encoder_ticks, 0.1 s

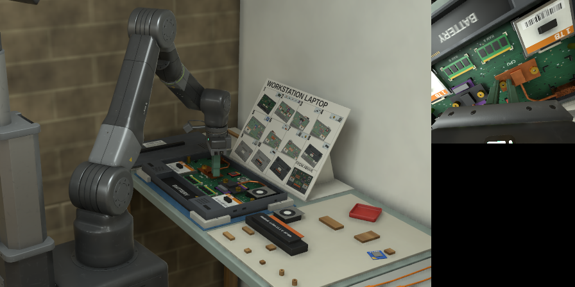R joints -27 44 83 0 53 56, 550 183 41, 0 0 -100, 48 88 0, 14. Torso joints 480. Base. Camera -621 -1328 827, 58 74 -34, 79 -61 1
1735,2545,2996,2051,2651,2686,14,480,0,0,2048

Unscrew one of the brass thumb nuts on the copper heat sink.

1734,2546,2997,2045,2648,2350,0,480,0,0,2048
